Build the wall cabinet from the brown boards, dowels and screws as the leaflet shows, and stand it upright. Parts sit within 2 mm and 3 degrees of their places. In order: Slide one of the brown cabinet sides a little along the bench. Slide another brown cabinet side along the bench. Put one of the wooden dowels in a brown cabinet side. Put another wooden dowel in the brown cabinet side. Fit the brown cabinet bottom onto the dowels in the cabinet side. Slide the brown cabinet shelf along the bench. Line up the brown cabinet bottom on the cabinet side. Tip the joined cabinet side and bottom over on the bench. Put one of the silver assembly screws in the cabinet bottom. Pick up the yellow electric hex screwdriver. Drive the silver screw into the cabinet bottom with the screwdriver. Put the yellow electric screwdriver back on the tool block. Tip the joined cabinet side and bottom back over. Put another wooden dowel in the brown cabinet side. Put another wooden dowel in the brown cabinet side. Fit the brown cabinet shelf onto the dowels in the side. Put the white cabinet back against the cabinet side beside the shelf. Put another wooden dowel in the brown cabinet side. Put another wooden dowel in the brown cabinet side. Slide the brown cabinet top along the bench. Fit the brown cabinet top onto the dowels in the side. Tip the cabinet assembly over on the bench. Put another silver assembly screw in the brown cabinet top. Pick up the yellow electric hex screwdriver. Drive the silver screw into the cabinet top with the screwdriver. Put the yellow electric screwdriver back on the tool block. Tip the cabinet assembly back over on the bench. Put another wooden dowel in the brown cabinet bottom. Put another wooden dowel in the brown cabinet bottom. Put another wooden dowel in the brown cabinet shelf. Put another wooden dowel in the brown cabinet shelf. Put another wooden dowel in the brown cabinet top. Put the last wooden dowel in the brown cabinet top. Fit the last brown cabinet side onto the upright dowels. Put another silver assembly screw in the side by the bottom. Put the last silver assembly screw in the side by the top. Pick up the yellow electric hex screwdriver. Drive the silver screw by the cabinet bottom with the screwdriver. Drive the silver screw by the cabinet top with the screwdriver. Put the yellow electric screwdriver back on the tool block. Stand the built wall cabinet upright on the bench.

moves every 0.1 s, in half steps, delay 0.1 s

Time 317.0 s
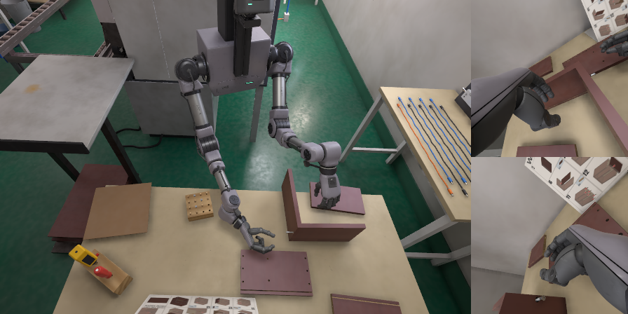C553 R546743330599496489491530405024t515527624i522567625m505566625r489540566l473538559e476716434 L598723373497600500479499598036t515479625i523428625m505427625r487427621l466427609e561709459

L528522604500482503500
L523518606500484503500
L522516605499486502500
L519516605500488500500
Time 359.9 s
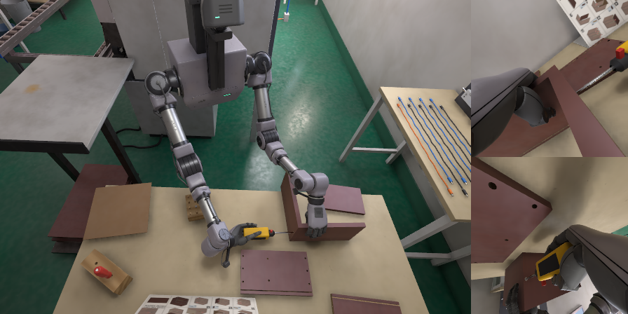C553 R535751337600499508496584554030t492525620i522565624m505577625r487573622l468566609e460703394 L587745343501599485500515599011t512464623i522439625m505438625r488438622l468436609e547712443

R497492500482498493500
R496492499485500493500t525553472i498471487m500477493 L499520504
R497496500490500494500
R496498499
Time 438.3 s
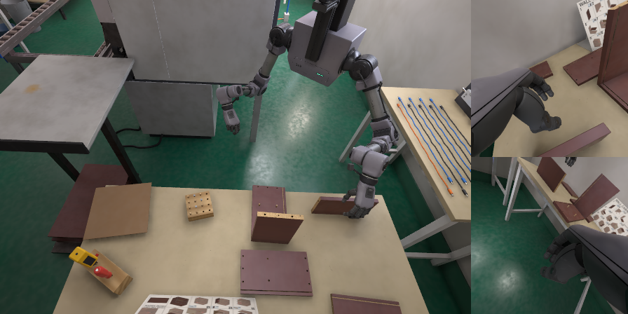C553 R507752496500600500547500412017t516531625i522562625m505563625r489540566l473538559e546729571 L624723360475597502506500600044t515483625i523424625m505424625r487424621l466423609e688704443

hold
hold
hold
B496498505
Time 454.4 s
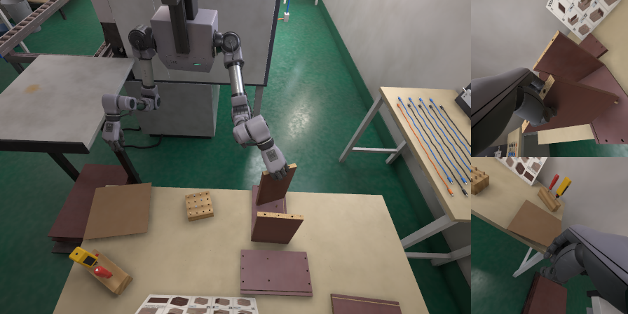C553 R365731443501600501489501401017t516531625i522562625m505563625r489540566l473538559e384730530 L550701385541591509476501597011t514465623i522439625m505439625r488440621l469440609e515700471

Ll496502500
Lt509451467l496502500
Ll496502500
Ll496502500
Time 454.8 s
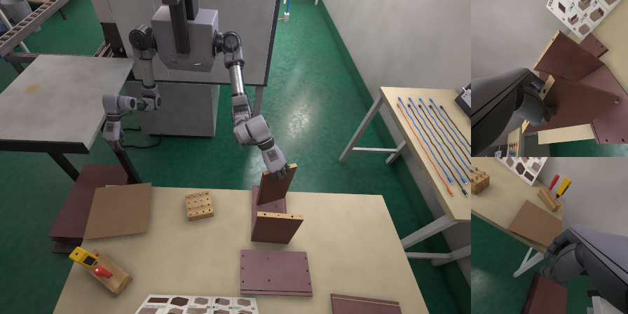C553 R366731443501600501489501401017t516531625i522562625m505563625r489540566l473538559e384730530 L550701386541591509476501597011t515465624i522439625m505439625r488440621l469441609e516700471

Ll496502500
Ll496502500
Lt508451467l496502500
Ll496502500
L500496497500504500500l496502499
L498490493500510500500l496502499
L497486487500518500500l495502500
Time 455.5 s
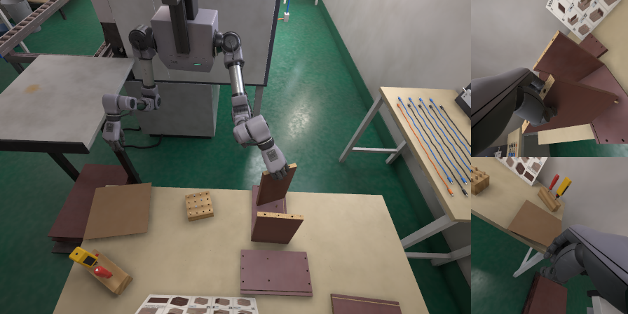C553 R366731443501600501489501401017t516531625i522562625m505563625r489540566l473538559e384730530 L550701385541591508478501598011t515465624i522439625m505440625r488441621l469441609e516700471

L495480481503526500500l495500500
L494478479503530500500l495500500
L494478479500530500500l495501500
L495484481500530500500
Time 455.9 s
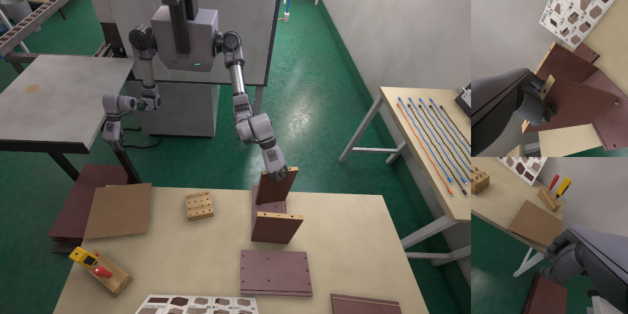C553 R366731443501600501489501401017t516531625i522562625m505563625r489540566l473538559e384730530 L549697381542591502497499600011t515465624i522439625m505440625r488441621l469440608e518697469

L496492483502528501500
L497506487502522501500
L498522496500512500500
L500530503500506500500
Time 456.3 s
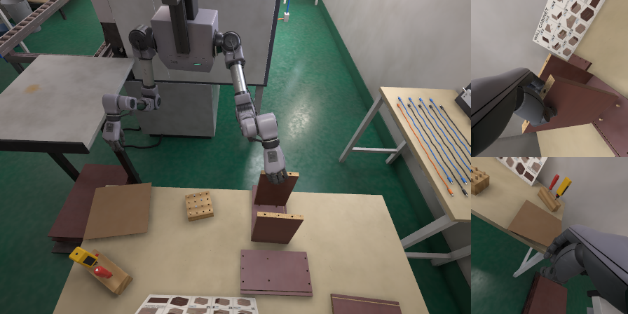C553 R366731443501600501489501401017t516531625i522562625m505563625r489540566l473538559e384730530 L548697378541591495515498599011t515465624i522439625m505440625r488441621l469441609e521697470

L499526504
L500516503
hold
hold
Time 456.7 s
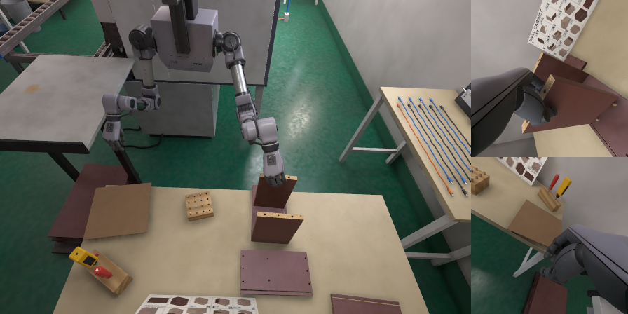C553 R366731443501600501489501401017t516531625i522562625m505563625r489540566l473538559e384730530 L548703379541591494517498599011t515465624i522439625m505440625r488441621l469441609e522699472

hold
hold
hold
L500500506501498498500
L501502511500496497500
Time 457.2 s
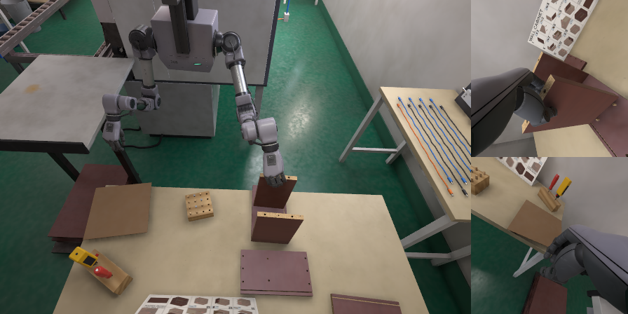C553 R366731443501600501489501401017t516531625i522562625m505563625r489540566l473538559e384730530 L548703379541591495516498599011t515465624i522439625m505440625r488441621l469441609e521699472

L500504513
L501504511498498499500
L502502507
hold
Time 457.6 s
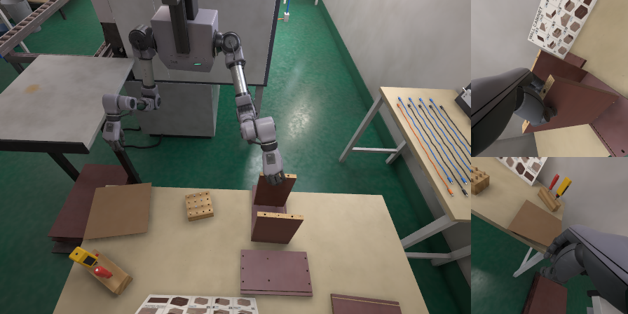C553 R366731443501600501489501401017t516531625i522562625m505563625r489540566l473538559e384730530 L548705382542591495515499599011t515465624i522439625m505440625r488441621l469441609e522702474

hold
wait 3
L498498499
hold
L498500499
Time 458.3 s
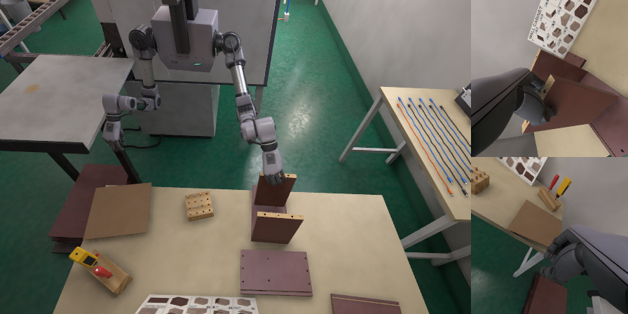C553 R366731443501600501489501401017t516531625i522562625m505563625r489540566l473538559e384730530 L548705382542591495515499599011t515465624i522439625m505440625r488441621l469441609e522702474

L500502500
L500504500
L500502500
L500502500
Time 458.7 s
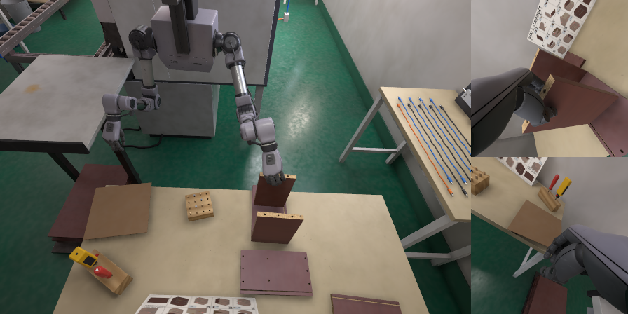C553 R366731443501600501489501401017t516531625i522562625m505563625r489540566l473538559e384730530 L548706382542591495515499599011t515465624i522439625m505440625r488440621l469441609e522703475

L500502500
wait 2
L500504500
L500508500
L499514502
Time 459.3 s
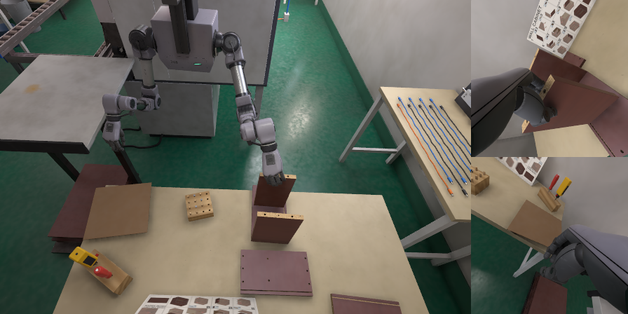C553 R366731443501600501489501401017t516531625i522562625m505563625r489540566l473538559e384730530 L548706382542590495515499599011t515465624i522439625m505440625r488440621l469440609e522703475

L499518504
L499520504
L499524504
L499524504
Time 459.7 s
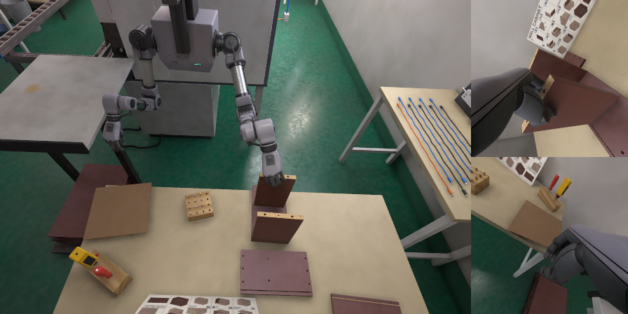C553 R366731443501600501489501401017t516531625i522562625m505563625r489540566l473538559e384730530 L548707382543590494514500599011t514465623i522439625m505440625r488440621l469440609e522704476

hold
hold
L499514504t510449462i497530484m500516492r501507497l500501500
L500508503
L500502500
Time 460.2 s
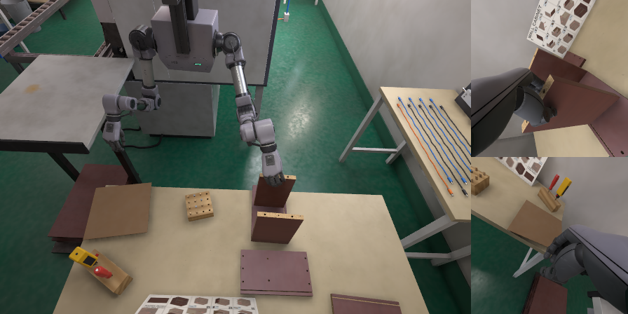C553 R366732443501600501489501401017t516531625i522562625m505563625r489540566l473538559e384730530 L548707382542590494514499599011t514465623i522439625m505439625r488440621l469440609e522703476

L500500500502500501500t507458475i498524489m500513494r500506498l500501500
L500498500t502484494i499509497m500505498r500502499
Lt500501500i500501500m500501500r500499500l500499500
Li500499500m500499500
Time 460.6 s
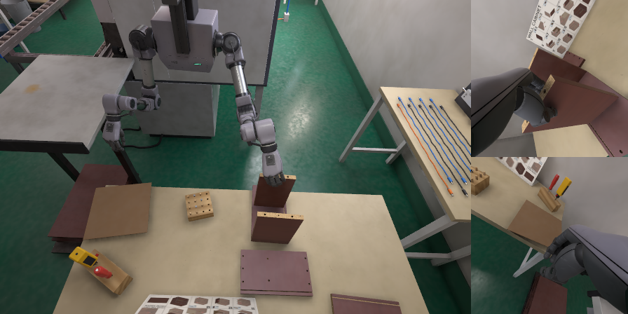C553 R366731443501600501489501401017t516531625i522562625m505563625r489540566l473538559e384730530 L548707382542591495514499599014t515467624i522438625m505439625r488439621l469440609e522703475

Lt499500500r500499500l500498500
Li500499500m500499500r500499500l500498500
Lt500501499i500498499m500497499r500497500l499497500
Lt500507500i501493500m500493500r499494500l499493500
Lt501512500i501489500m500490500r499491500l498490500
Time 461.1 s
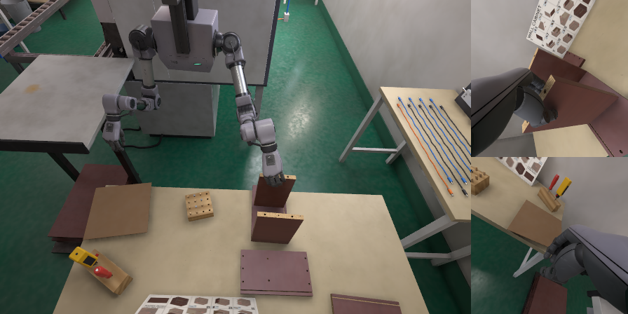C553 R366731443501600501489501401017t516531625i522562625m505563625r489540566l473538559e384730530 L548707382542591495514499599018t514469624i522435625m505436625r488437621l469437609e522703475

Lt501509500i501492500m500494500
Lt500504500i500497500m500498500
Li500501500
Li500502500
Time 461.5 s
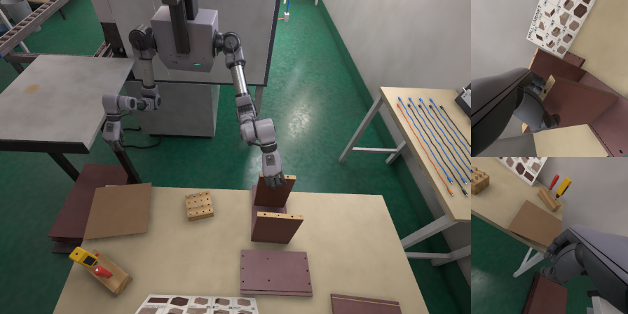C553 R366731443501600501489501401017t516531625i522562625m505563625r489540566l473538559e384730530 L548707382542591495514499599035t515479624i523428625m505429625r487429621l467428609e522703475

Li500502500
Lt500499500
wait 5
L500480500
L500460500
L501450498
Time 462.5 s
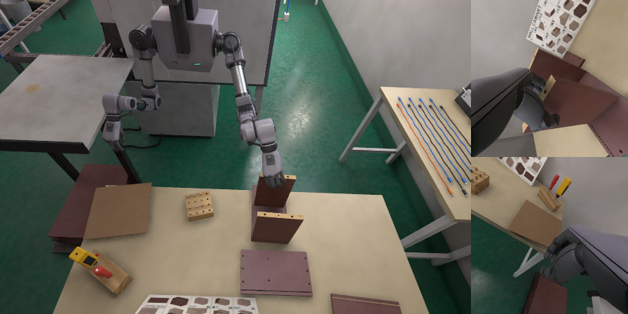C553 R366731443501600501489501401017t516531625i522562625m505563625r489540566l473538559e384730530 L548704382542591495514499599034t515478624i523429625m505429625r487429621l467428609e522701474

L501452498
L500450500
L500456500
L500472500
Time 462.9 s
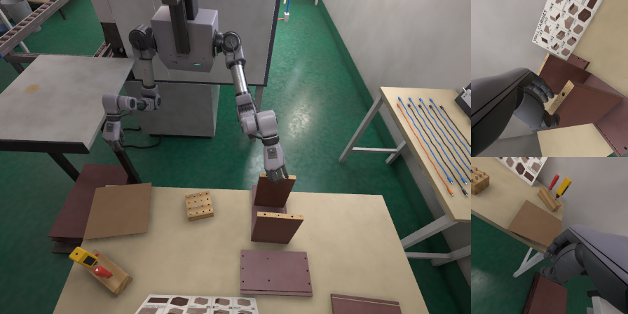C553 R366731443501600501489501401017t516531625i522562625m505563625r489540566l473538559e384730530 L548693382542591495514499599034t515478624i523429625m505429625r487429621l467428609e522696470

hold
hold
hold
hold
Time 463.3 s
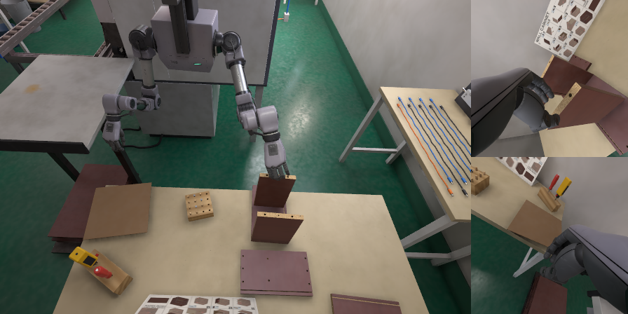C553 R366731443501600501489501401017t516531625i522562625m505563625r489540566l473538559e384730530 L548691382542591495514499599034t515478624i523429625m505429625r487429621l467428609e522696469

hold
B500502500
B499508501
B498518502
B497528503
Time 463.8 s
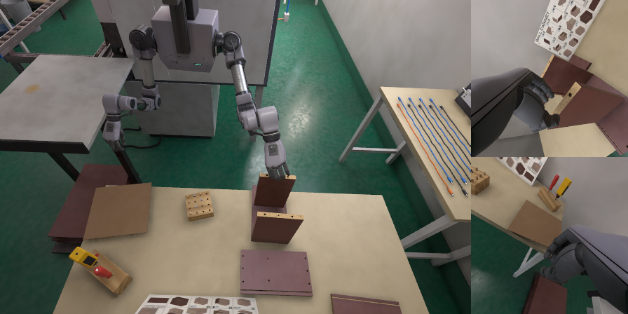C553 R367731443501600501490501401017t516531625i522562625m505563625r489540566l473538559e388730529 L550691382542591495514499599034t515478624i523429625m505429625r487429621l467428609e525696469

B496536504
L503498500 B495543505
B494551505
B493557506
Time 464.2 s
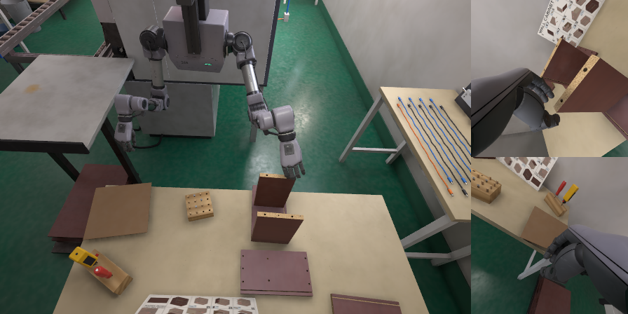C553 R385731442501600501491501400017t516531625i522562625m505563625r489540566l473538559e406730529 L569691384542591496513499599034t515478624i523429625m505429625r487429621l467428609e544696471

B493563507
B493567507
B492568507
B492569507
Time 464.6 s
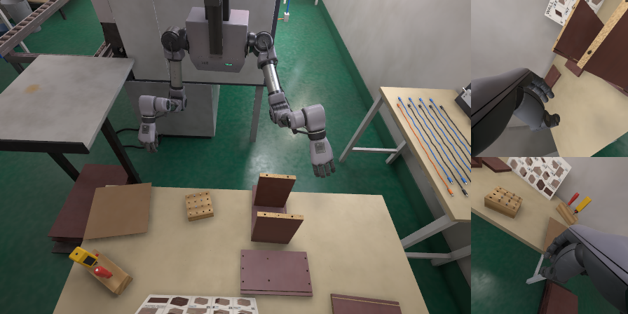C553 R416731442501600501493501400017t516531625i522562625m505563625r489540566l473538559e435730529 L600691386542591496511499599034t515478624i523429625m505429625r487429621l467428609e575696473

B492569507
B492567507
B492564507
B493562507
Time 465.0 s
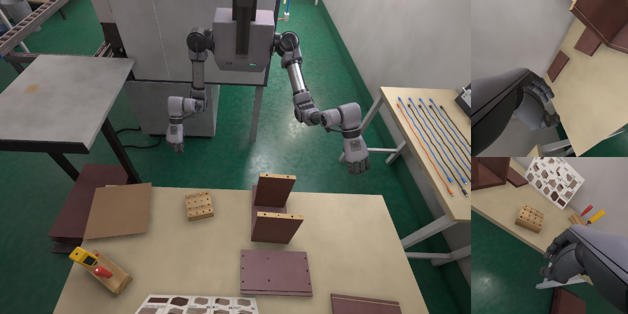C553 R448731442501600501495501400017t516531625i522562625m505563625r489540566l473538559e465730529 L633691391542591497509499600034t515478624i523429625m505429625r487429621l467428609e606696477

B494555506
B495549505
B495543505
B496536504
